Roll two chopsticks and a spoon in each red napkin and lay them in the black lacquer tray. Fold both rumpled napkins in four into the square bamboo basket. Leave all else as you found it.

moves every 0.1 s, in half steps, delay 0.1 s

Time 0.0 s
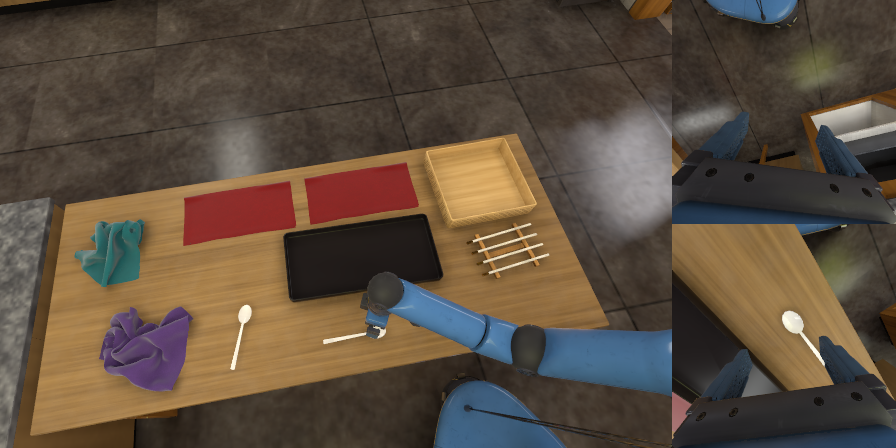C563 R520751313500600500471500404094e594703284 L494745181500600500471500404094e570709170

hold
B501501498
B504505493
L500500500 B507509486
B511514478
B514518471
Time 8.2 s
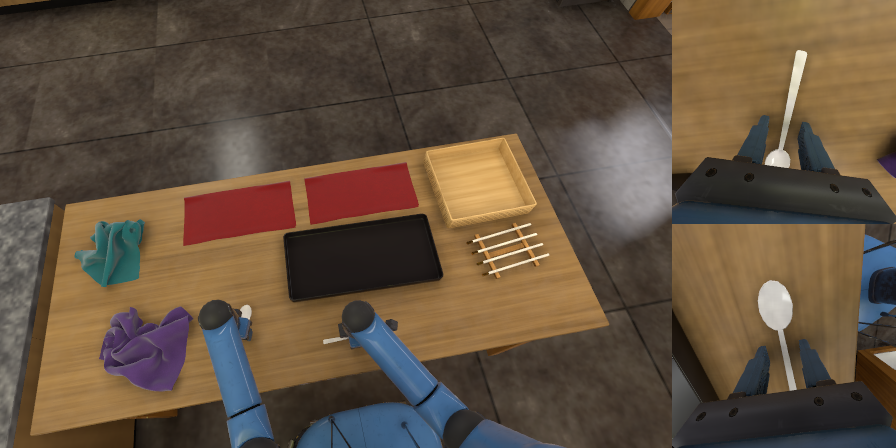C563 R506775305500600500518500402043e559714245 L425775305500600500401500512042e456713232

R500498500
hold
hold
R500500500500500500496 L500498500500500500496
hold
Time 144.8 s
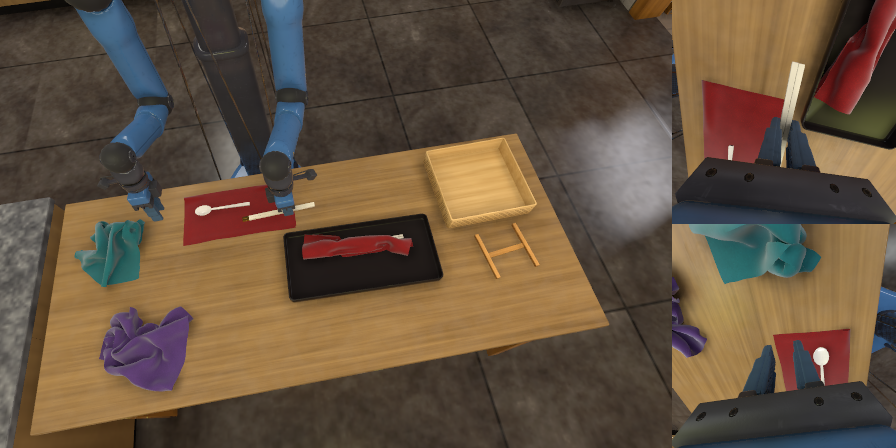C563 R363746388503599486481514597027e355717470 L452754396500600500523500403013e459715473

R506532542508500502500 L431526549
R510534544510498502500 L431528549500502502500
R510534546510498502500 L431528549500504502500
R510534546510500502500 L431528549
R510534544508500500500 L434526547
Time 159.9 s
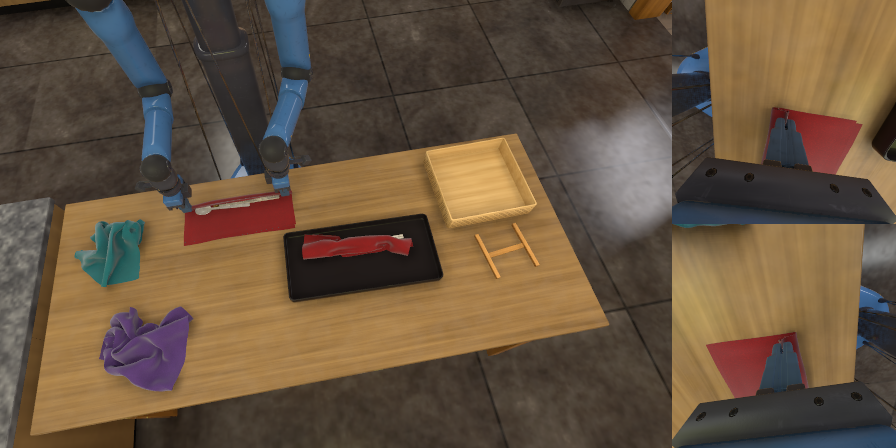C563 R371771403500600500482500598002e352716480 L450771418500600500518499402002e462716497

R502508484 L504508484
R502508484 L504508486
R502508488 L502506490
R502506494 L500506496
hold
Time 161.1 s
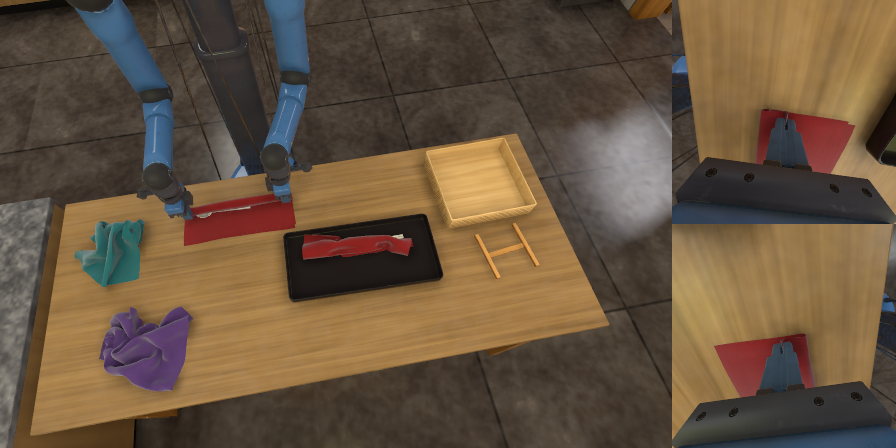C563 R372773399500600500482500598002e353716477 L451773414500600499518499402002e461717494

hold
hold
R500500500500500500521 L502500500502500500521
hold
hold
hold
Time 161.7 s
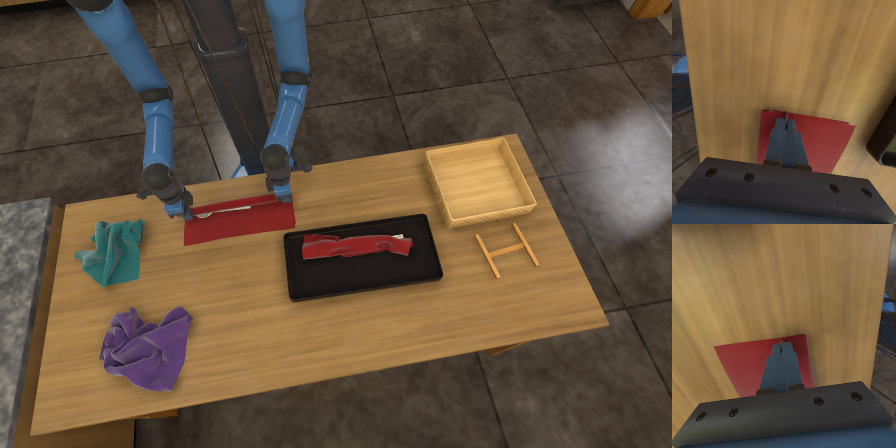C563 R372773399500600500482500598002e353716477 L451773414500600500518500402002e461717493

hold
hold
hold
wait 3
R500492500500500500514 L500492498500500500514
R500484496 L500484496
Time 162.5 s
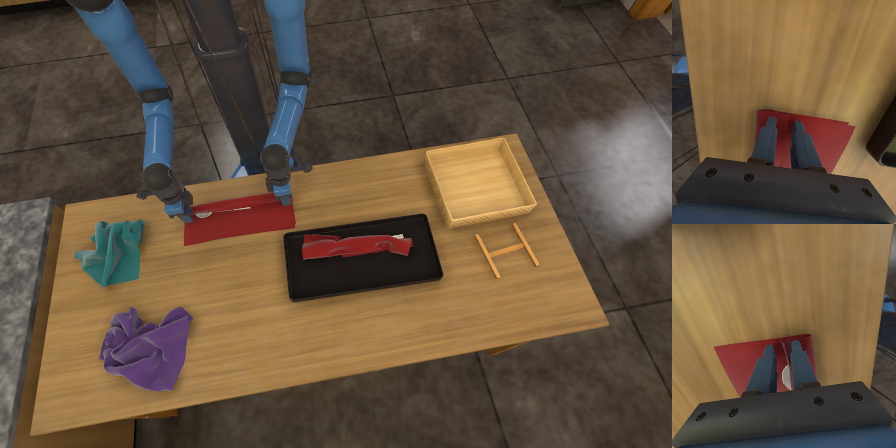C563 R372773399500600500482500598023e353716477 L451773414500600500518500402023e461717493

R502480488 L500480490
R504478480 L502480482
R506486468502500500500 L504486468502500500500
R506496460504500502500 L506496458504500500500
R508502452504500502500 L506502454504500500500
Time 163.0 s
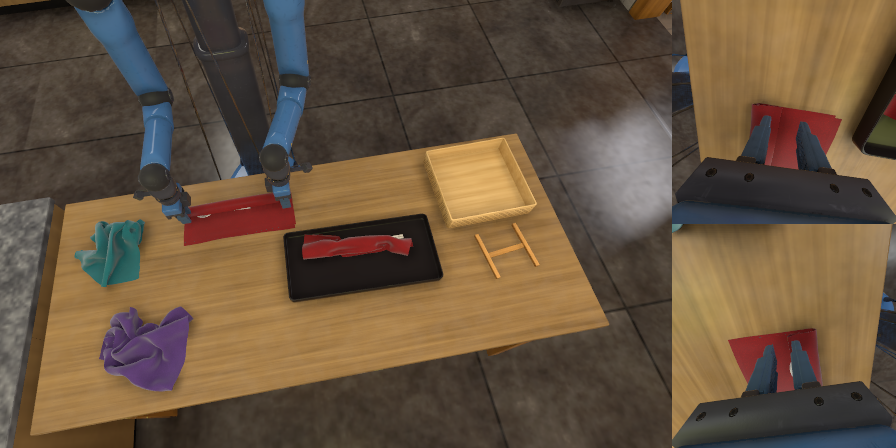C563 R372769395500600500482500598023e354717472 L451768410500600501518501402037e461717489

R508504452504500500500 L506504452504500502500
R508502454504500500500 L506504454504500502500
R506502458504500500500 L504502458
R506502468 L504502470502500500500
R504500480 L504500480
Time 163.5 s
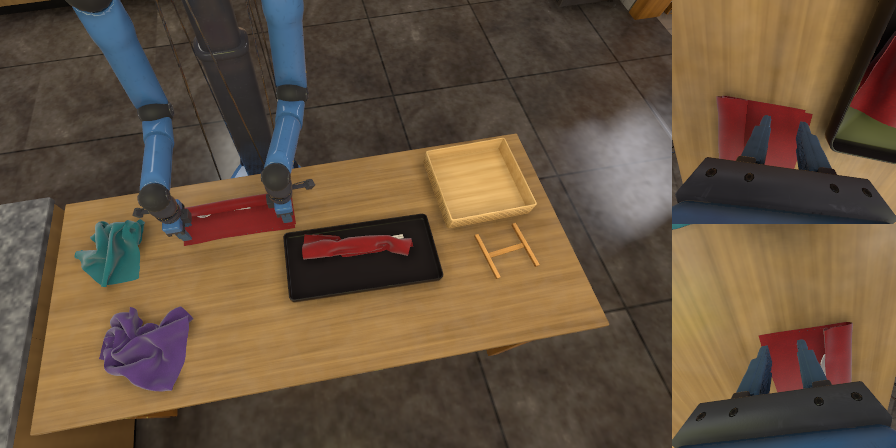C563 R375770381499600505482495598037e358716456 L453769397499600505518505402037e460715473

hold
R500500498 L500500498
hold
hold
R500500500 L498500498
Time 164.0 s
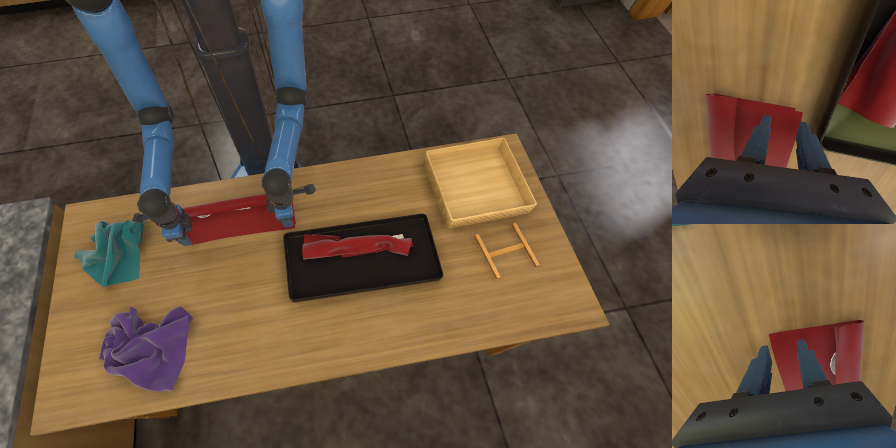C563 R375770380499600505482495598037e358715455 L454770395499600505518505402037e459715471

R500504500 L498504496500498500500
R500508498502498500500 L498508494
R500510496 L498510494
R500512496 L498512494
R502514498 L498514496
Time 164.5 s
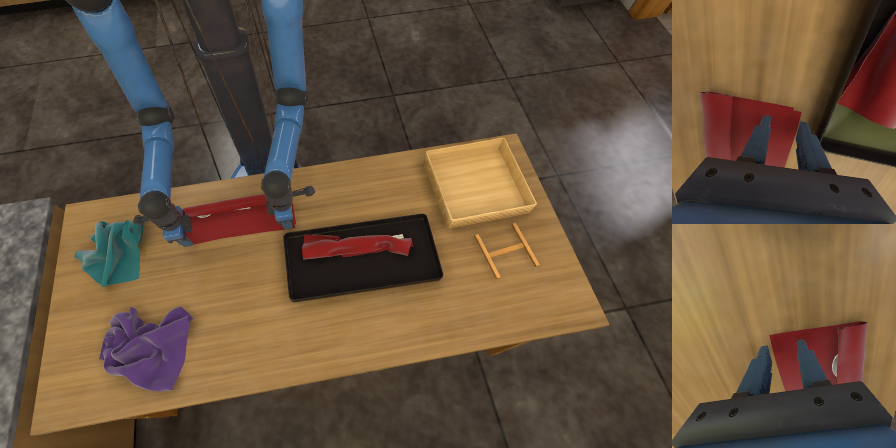C563 R375772379499600506481494598037e358715454 L453772393499600505519505402037e459715470

R502514500 L500516498
R500514502 L500514500
R500512500 L500510502
R500508500 L500506502
L500504500
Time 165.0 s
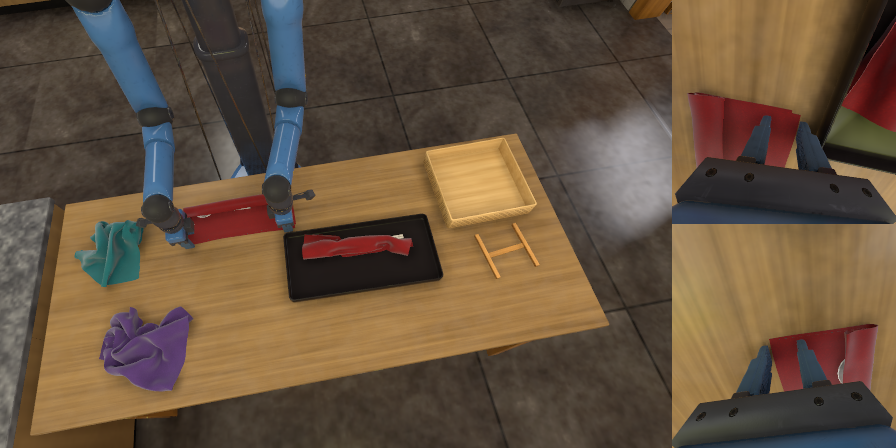C563 R375776379499600506481494598037e358715454 L453775393499600505518505402037e459715470

hold
hold
R500502500500500500497 L500504502502500500497
R500502502
hold
hold
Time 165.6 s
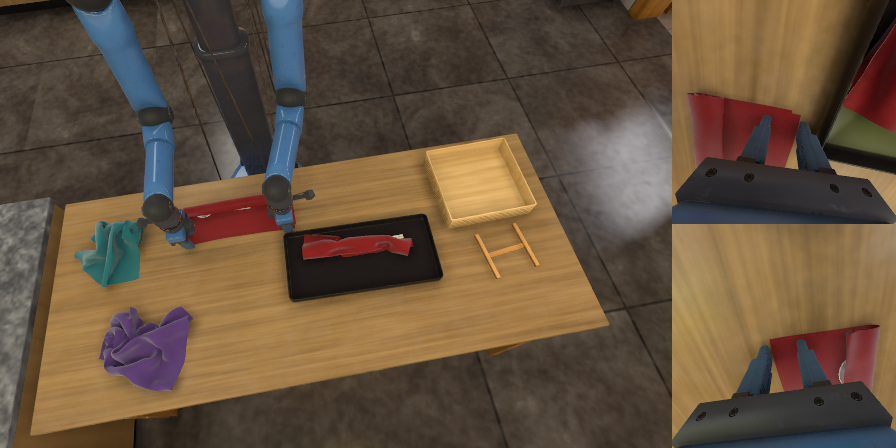C563 R375776379499600505481495598037e358715454 L453775393499600505519505402037e459715470

R500502502502500500497 L500504502500500500497
hold
R500502500500500500497 L500504502502500500497
hold
R500502500502500500497 L500504502500500500497
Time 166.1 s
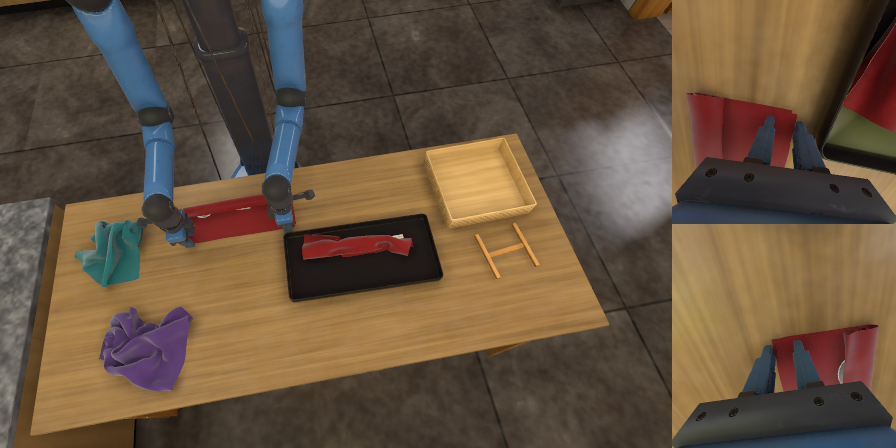C563 R375776379499600505481495598028e358715454 L453775393499600505519505402028e459715470

hold
R500502500500500500497 L500504502502500500497
hold
R500502500500500500497 L500502502502500500497
hold
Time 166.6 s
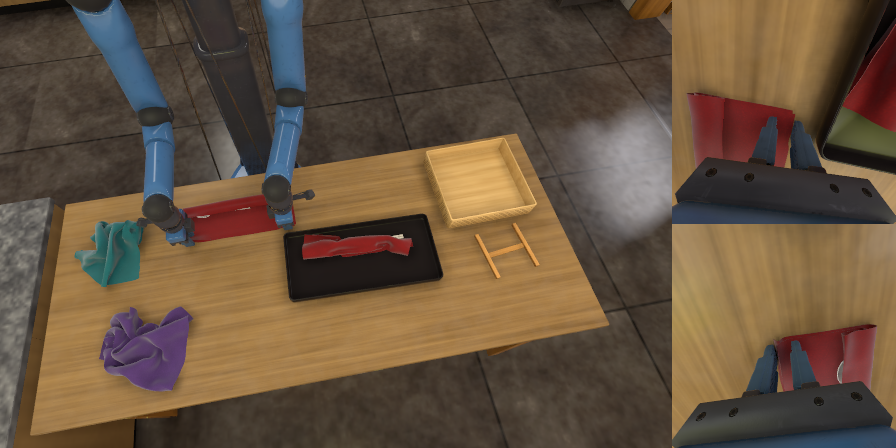C563 R375776379499600505481495598022e358715454 L453775393499600505519505402022e459715470

R500502498500500500497 L500502502500500500497
hold
R500502500500500500497 L500502500500500500497
hold
R500502498500500500497 L500502500502500500497
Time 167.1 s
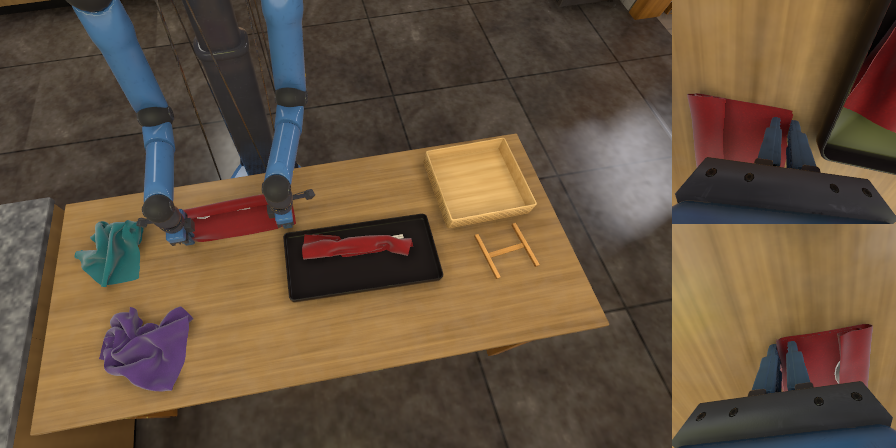C563 R375776379499600506481494598013e358715454 L453775393499600505519505402014e459715470

hold
R500502498500500500497 L500502500500500500497
hold
R500502500500500500497 L500504502500500500497
hold
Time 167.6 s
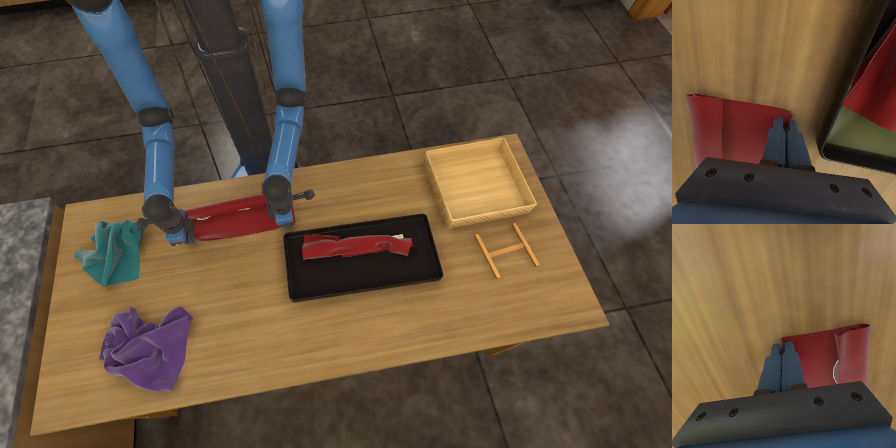C563 R375776379498600506481494598005e358715454 L453775393499600505519505402007e459715470

hold
hold
R500502502
R498502504500500500508 L500508506502500500508
R498502504 L500508508
R498502506 L500508510
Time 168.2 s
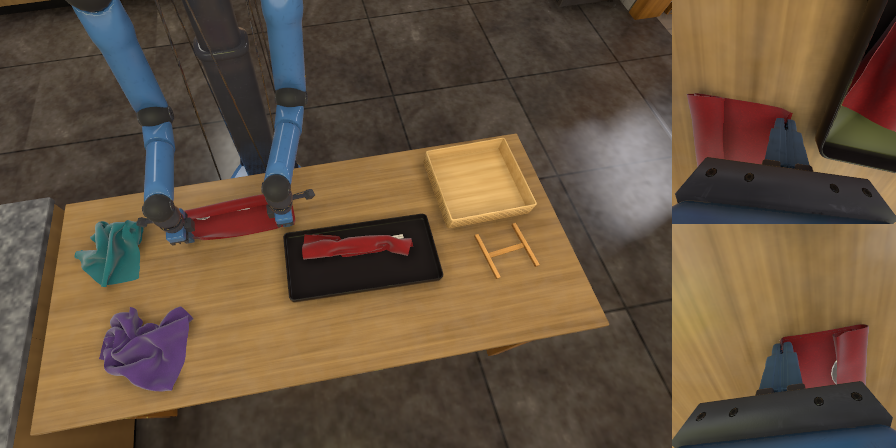C563 R375776380498600505481494598002e358715454 L453775393499600505519505402003e459715470

R498502506 L500508512
R500502508 L500508510
R500502508 L498508510
R498502506 L498508510
R498502506 L500506510
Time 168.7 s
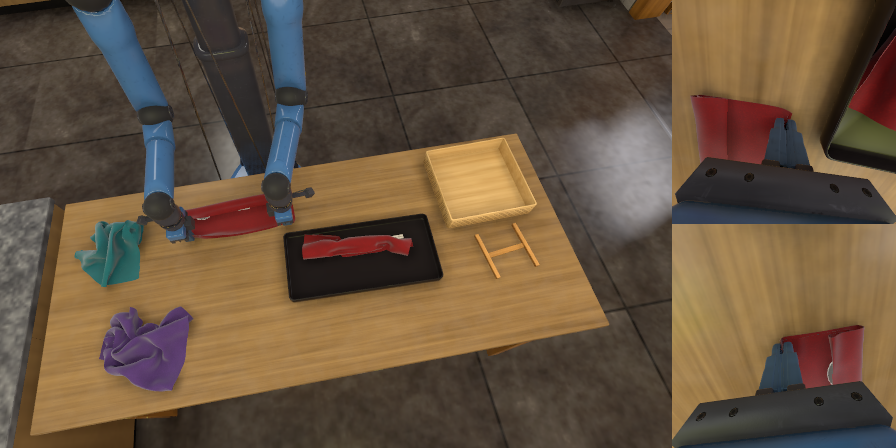C563 R375776381498600505481494598003e358716456 L452775395499600505519505402004e459715471

hold
L500508506
hold
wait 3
L500504504500500500500
L500500504
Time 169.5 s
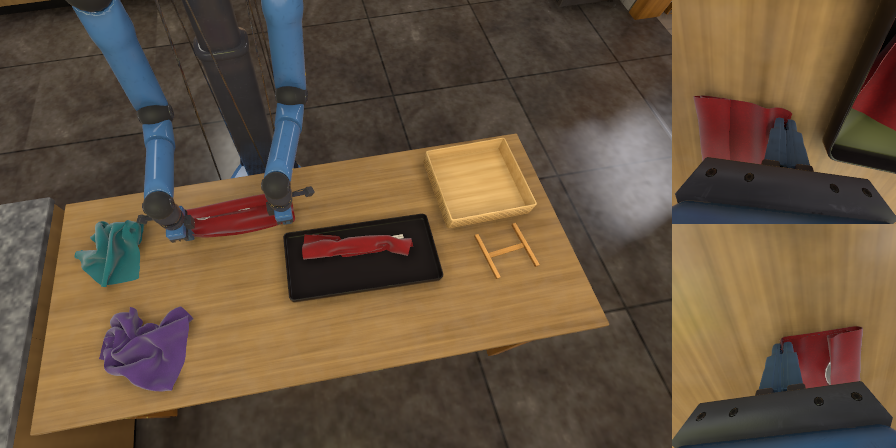C563 R375776382498600506481494598003e358716456 L452775396499600505519505402004e459715473

L500492502498500498500
L500486500
L500486500498500500508
L500490500498500500508
L500496500
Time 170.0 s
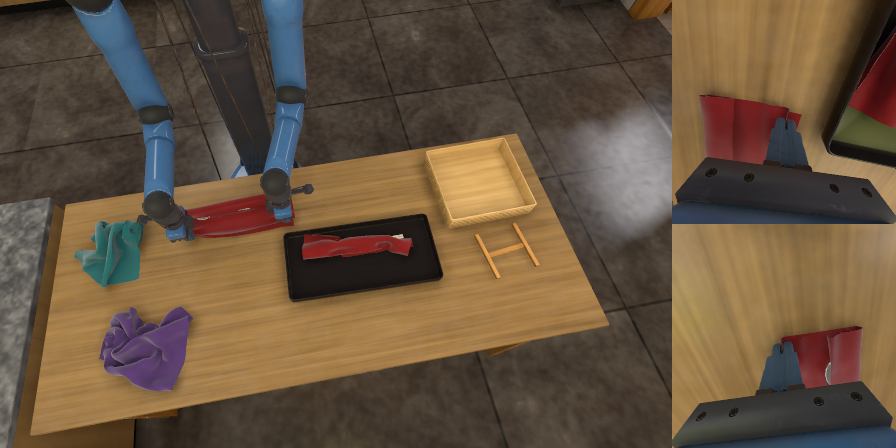C563 R375776382498600506481494598003e358716456 L452772396500600503519503402002e459715474

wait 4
L500500500500500500535
L500500498
hold
hold
hold
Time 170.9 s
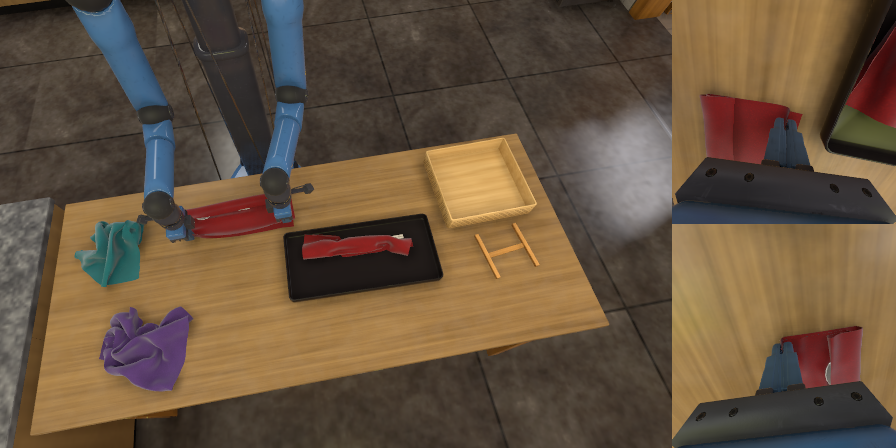C563 R375776382498600506481494598003e358716456 L452772396500600503519503402019e459715474

hold
hold
hold
L500500498
L500500496
L502498496
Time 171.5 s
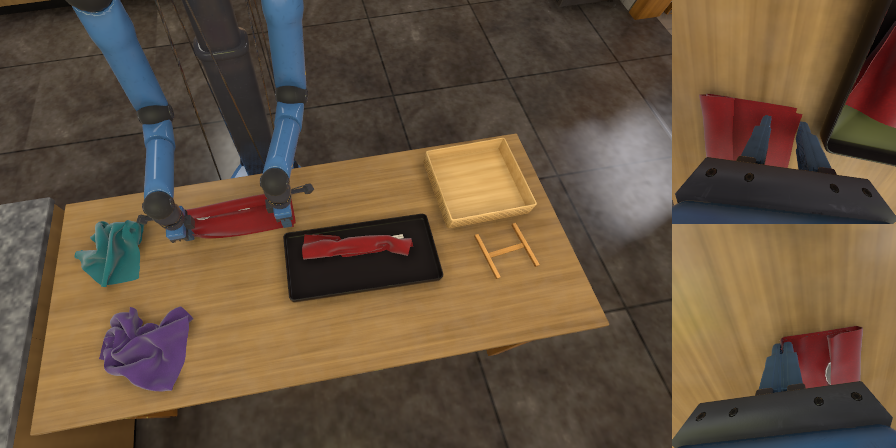C563 R375776382498600506481494598003e358716456 L452772395500600503519503402037e459715473

hold
L500500498
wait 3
L498500502500500500497
L498502504
L498506506498500500500
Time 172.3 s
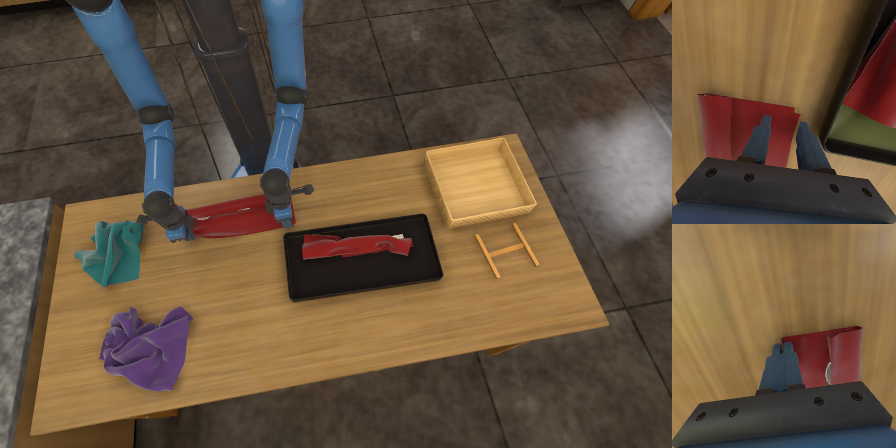C563 R375776382498600506481494598003e358716456 L452772395500600503519503402037e459715473

L496510508
L496514506
L498514502500500502500
L500510500
L500506500
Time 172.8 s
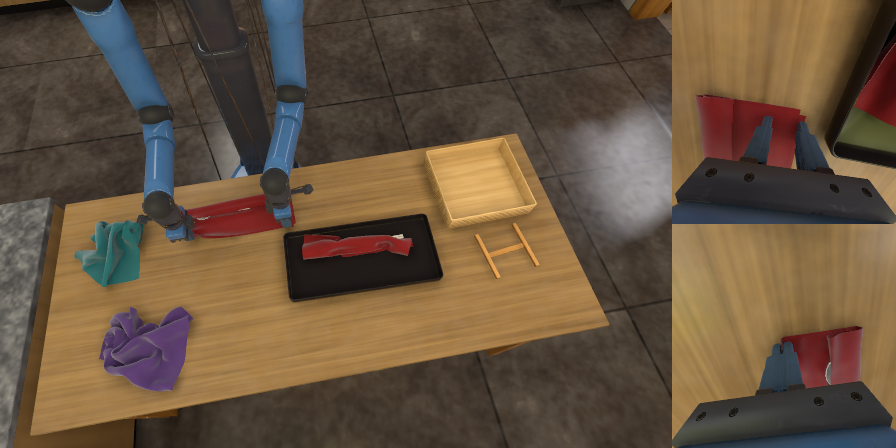C563 R375776382498600506481494598003e358716456 L452775396499600502519502402034e459716475

L500504500
hold
hold
L500504502500500500497
hold
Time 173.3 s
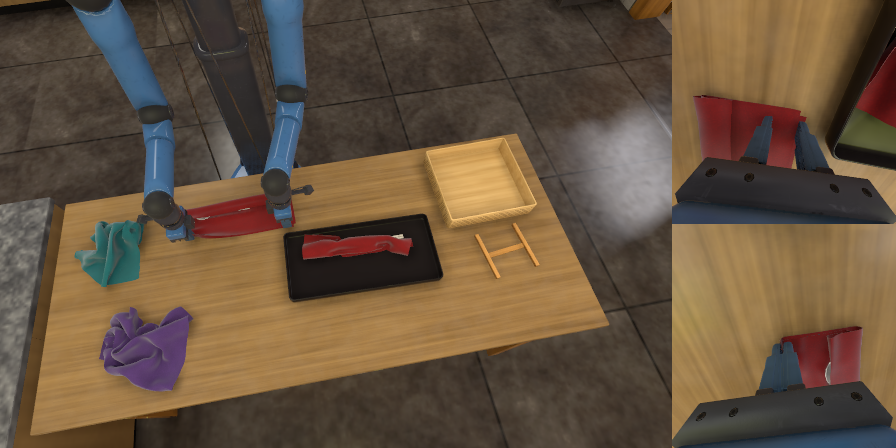C563 R375776382498600506481494598003e358716456 L452775396499600502519502402034e459716475

hold
L500504502502500500497
hold
L500504502502500500497
hold
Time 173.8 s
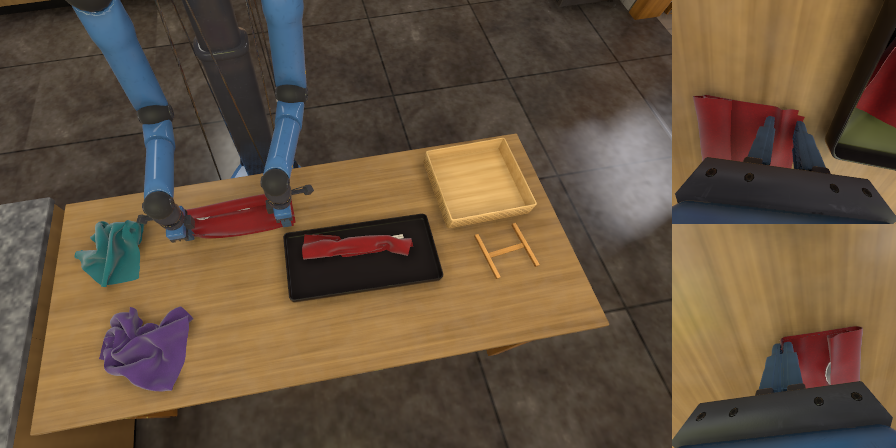C563 R375776382498600506481494598003e358716456 L452775396499600501519502402025e459716475

L500504502500500500497
hold
L500504502502500500497
hold
L500504502502500500497
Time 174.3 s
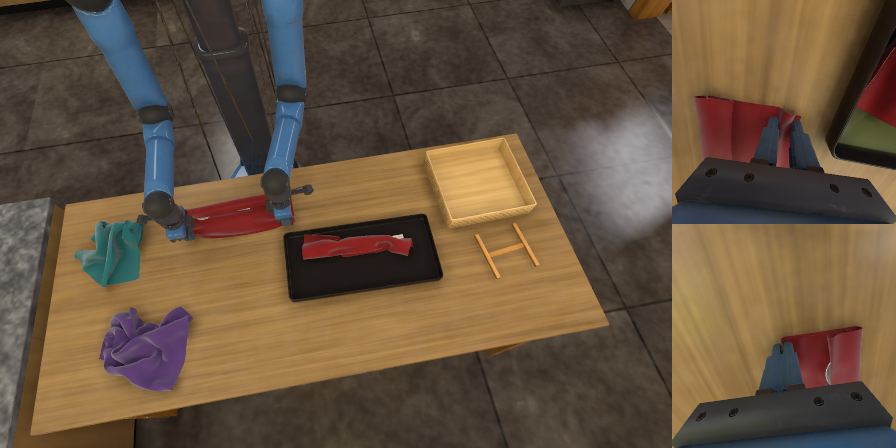C563 R375776382498600506481494598003e358716456 L452775396499600502519502402019e459716475

hold
L500504502500500500497
hold
L502504502500500500497
hold
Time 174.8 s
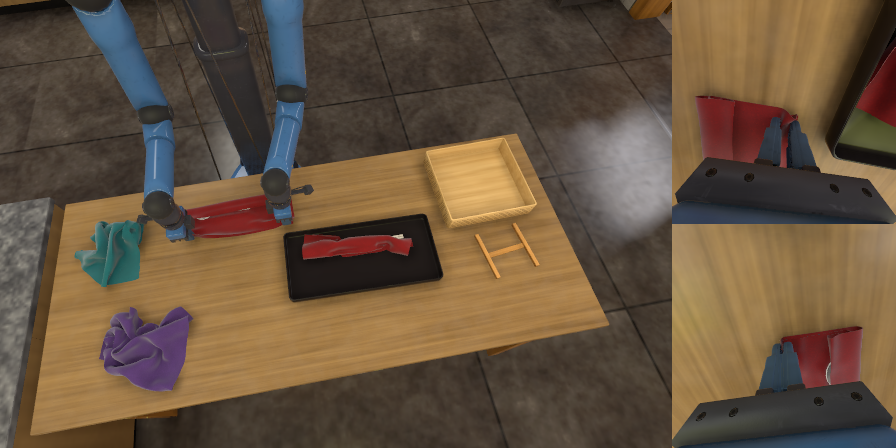C563 R375776382498600506481494598003e358716456 L452775396499600501519501402011e459716475

L500504502502500500497
hold
L500504502500500500497
hold
hold
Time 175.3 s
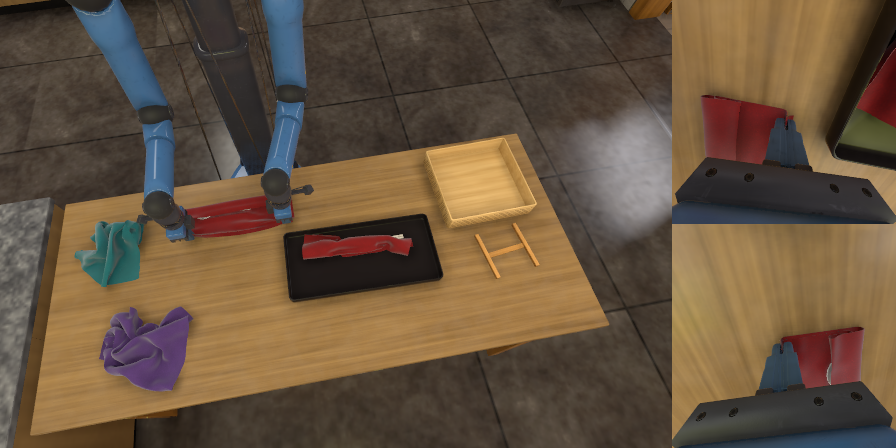C563 R375776382498600506481494598003e358716456 L452775396499600501519501402003e459716475

hold
L500504504
L500504506
L500504506
L500504508
L500504508
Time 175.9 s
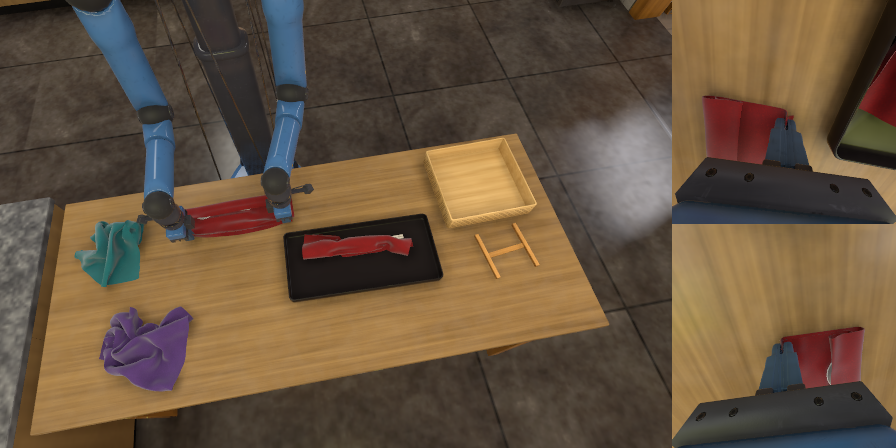C563 R375776382498600506481494598003e358716456 L452775397499600501519501402003e459716476

L500504508
hold
L500504506
L500504506
hold
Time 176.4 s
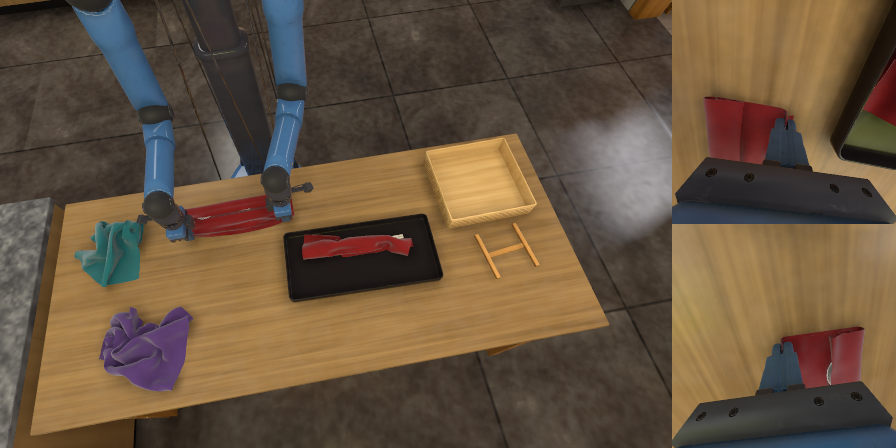C563 R375776382498600506481494598003e358716456 L451775398499600501519501402003e460716477

hold
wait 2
R500500502498500498507 L500500504
R498494504 L500496506
R498486506496500500500 L500490506
R498480508496500500500 L500484506
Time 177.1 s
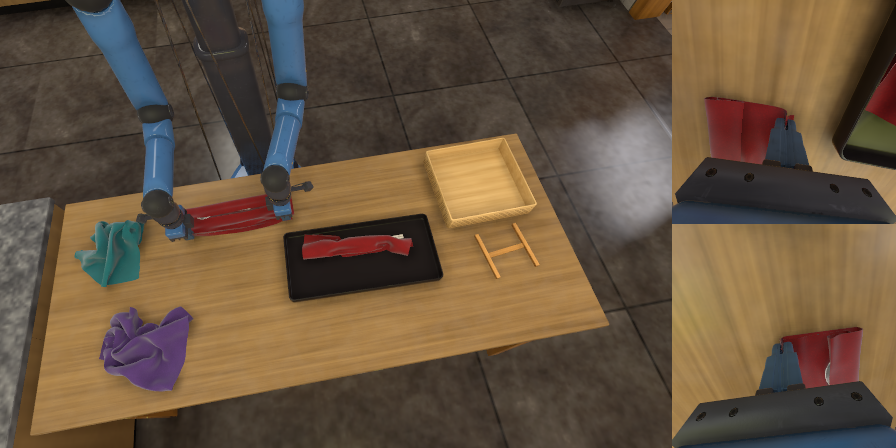C563 R375774382499600504481496598003e357716458 L451774399499600501519502402003e460716478

R498480510496500500500 L500480508498500498500
R496478512494500498500 L500480510496500498500
R496480514492500498500 L498482512494500500500
R496484516492500500500 L498486516494500500500
R496488518492500500500 L498488518494502498500
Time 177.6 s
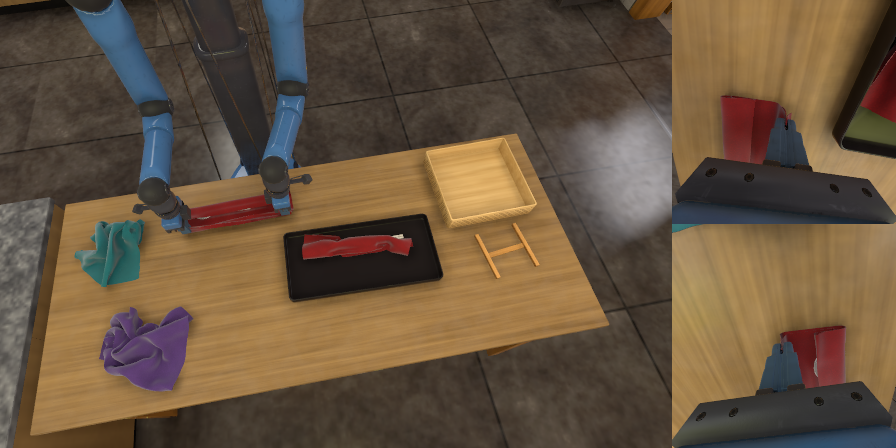C563 R374769386500600498481502598003e356717465 L451769402500600497519497402003e460717483

R496490520492500498500 L498490520492500498500
R496490522492500498500 L498490520492500498500
R494490522492500498500 L498490520492500498500
R494490520492500500500 L498490520492500498500
R496490520492500500500 L498492520492500498500
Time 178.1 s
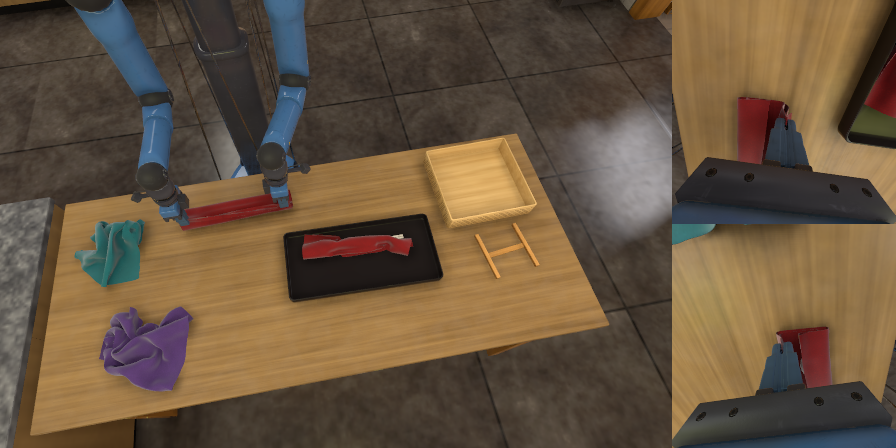C563 R372766392502600490481510598003e354717475 L450767408502599490518490402003e461717492

R496492520490500498500 L498494520490500498500
R496496522490500498500 L498496520490500498500
R496500522490500498500 L498500522490500498500
R494502524490500500500 L496502522490500498500
R494502524490500500500 L496504522490500498500
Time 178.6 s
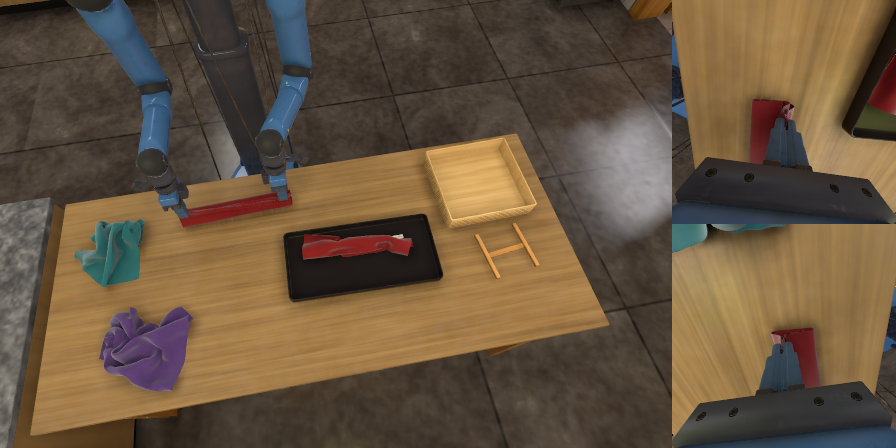C563 R371765398503598481482519596003e351715486 L449766413503598481518480404003e463716503

R496504522490500498500 L498504520490500498500
R496504522490500498500 L498504520490500498500
R496504522490500498500 L498502520490500498500
R496504522490500498500 L498504522490500498500
R496506522490500498500 L498506520490500498500
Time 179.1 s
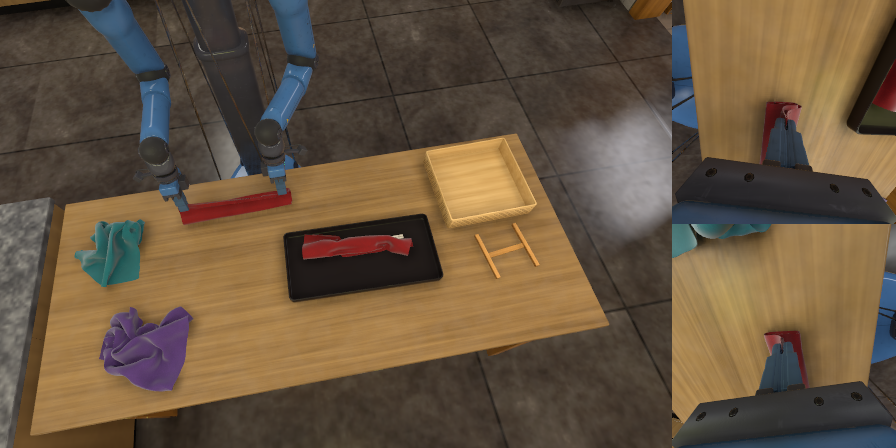C563 R370766403505596473482527594003e348713495 L448767418505596472518472406003e466714510

R496510520488500500500 L498508516490500498500
R496510520488500500500 L498510516488500498500
R496510520488500498500 L498510516488500498500
R496512520488500498500 L498510516490500498500
R496512520490500498500 L498510518492500498500
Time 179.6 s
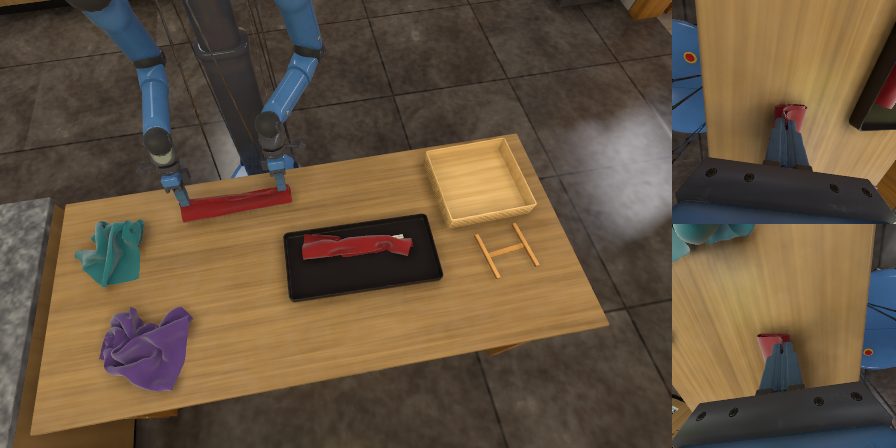C563 R369769409507592462482539590003e344707508 L447769423507592462517461409003e473711520

R496510520494500498500 L498510518492500498500
R494510520496502500500 L498510516
R496510520 L498510516
R496508516 L500508512
R496504510 L500506508
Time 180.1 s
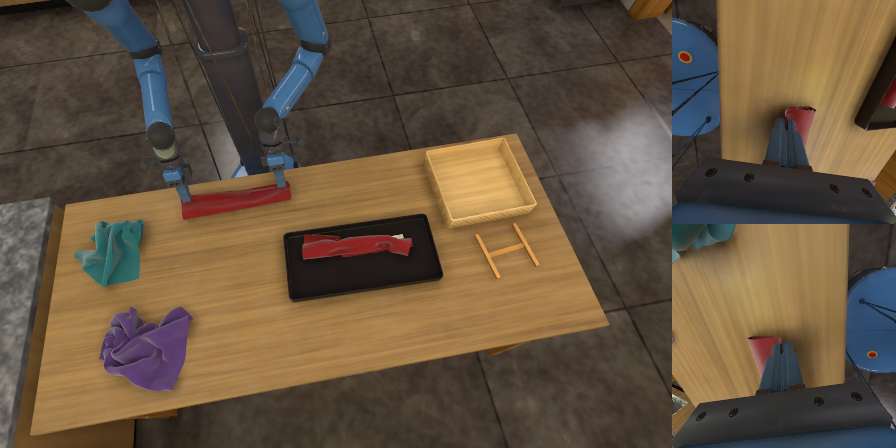C563 R368772414507591459483542589003e342704514 L446772427507591458516458411003e477709523

R498502504
hold
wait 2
R500500500500500500521 L500500500500500500521
hold
hold
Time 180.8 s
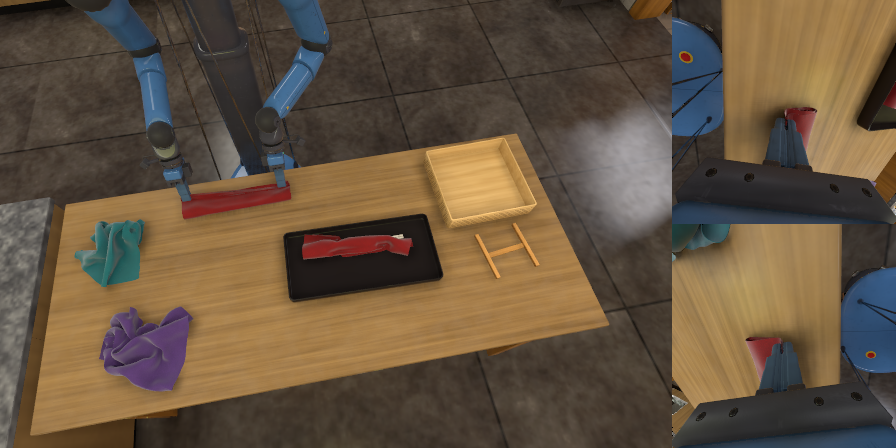C563 R368772415507591459483542589003e341704514 L446772428507591458517458411004e478709523

hold
hold
hold
hold
hold
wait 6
